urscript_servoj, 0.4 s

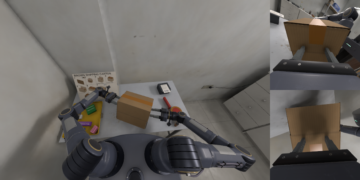R joints 94 89 58 114 -25 41 -84, 355 -158 154, 30 94 -17, -84 34 42, 69. L joints 47 96 66 61 -25 91 -84, 467 114 154, -44 -88 -17, -84 34 42, 71. Torso joints 590. Base. Camera 48 -4 866, 61 -2 -79, -4 -100 0
servoj([1.6387, 1.5571, 1.0141, 1.9850, -0.4312, 0.7122, -1.4692]) # right
rq_move(95) # right
servoj([0.8246, 1.6820, 1.1461, 1.0710, -0.4411, 1.5967, -1.4589]) # left
rq_move(90) # left
set_torso([0.590])
set_base([0.000, 0.000, 0.0000])

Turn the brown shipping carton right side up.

servoj([1.5609, 1.5541, 0.9584, 1.9264, -0.2239, 0.7444, -1.1875]) # right
servoj([0.7640, 1.6888, 1.0821, 0.9607, -0.3135, 1.6808, -1.0572]) # left
set_base([0.000, 0.000, -0.0001])
